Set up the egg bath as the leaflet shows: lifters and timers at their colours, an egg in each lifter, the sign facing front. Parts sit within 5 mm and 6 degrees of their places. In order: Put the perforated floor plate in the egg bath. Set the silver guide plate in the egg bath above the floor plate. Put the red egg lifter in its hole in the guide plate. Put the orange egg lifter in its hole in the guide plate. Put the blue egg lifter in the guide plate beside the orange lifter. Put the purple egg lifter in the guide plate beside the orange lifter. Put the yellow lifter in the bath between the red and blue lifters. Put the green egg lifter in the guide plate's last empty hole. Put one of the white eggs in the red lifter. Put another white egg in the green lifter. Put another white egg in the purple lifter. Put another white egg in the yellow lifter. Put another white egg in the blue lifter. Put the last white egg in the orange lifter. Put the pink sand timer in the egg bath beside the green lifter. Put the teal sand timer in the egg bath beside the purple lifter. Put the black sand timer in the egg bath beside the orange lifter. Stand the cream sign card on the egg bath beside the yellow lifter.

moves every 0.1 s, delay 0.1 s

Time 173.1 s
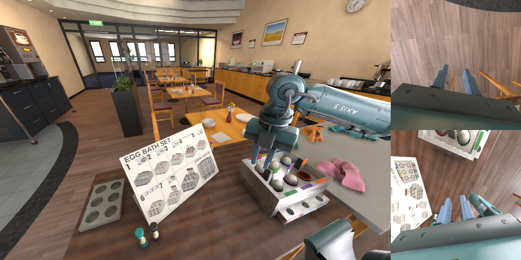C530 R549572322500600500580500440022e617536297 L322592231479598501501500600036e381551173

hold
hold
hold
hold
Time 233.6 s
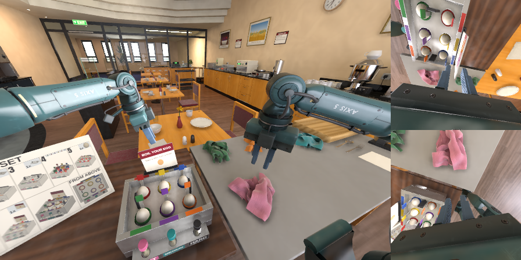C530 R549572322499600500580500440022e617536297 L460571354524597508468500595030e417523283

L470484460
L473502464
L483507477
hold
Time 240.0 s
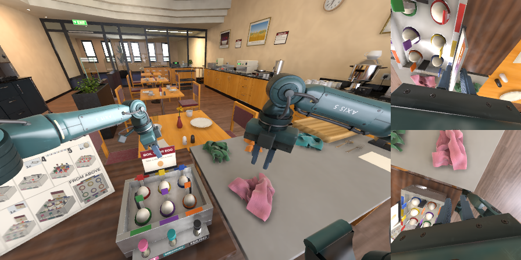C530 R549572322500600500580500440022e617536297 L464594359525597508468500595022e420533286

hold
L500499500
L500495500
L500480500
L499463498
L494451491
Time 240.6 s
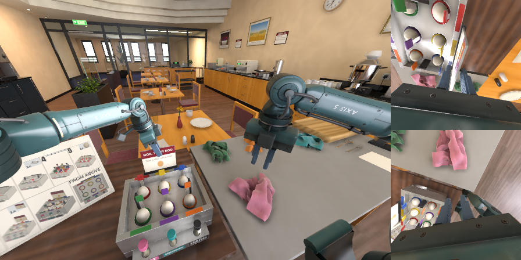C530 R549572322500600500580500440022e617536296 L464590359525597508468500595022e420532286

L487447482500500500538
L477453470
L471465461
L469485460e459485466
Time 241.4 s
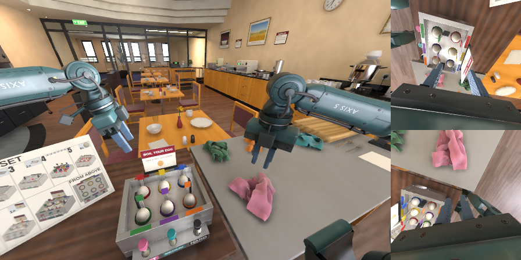C529 R549571322500600500580500440022e617536297 L448566338525596509468499595060e398516267

hold
hold
hold
hold
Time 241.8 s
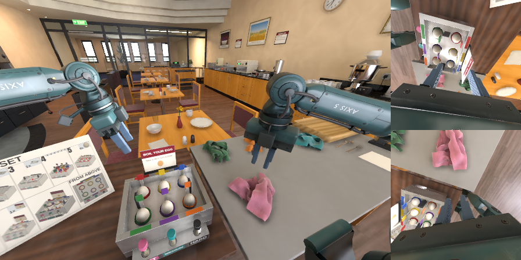C530 R549571322500600500580500440022e617536297 L448566338525597508468500595060e398516267

L500500500
hold
hold
hold
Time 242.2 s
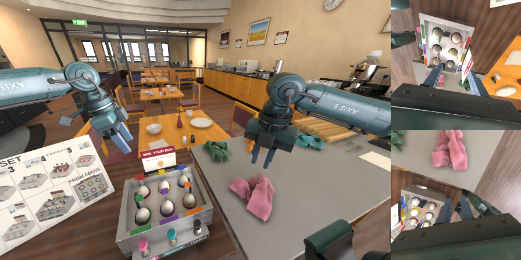C530 R549571322500600500580500440022e617536297 L448566337525597508468500595060e398516267

hold
hold
hold
hold
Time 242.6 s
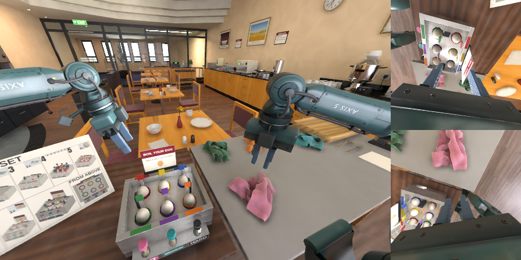C530 R549571322500600500580500440022e617536297 L448566337525597508468500595060e398516267

done
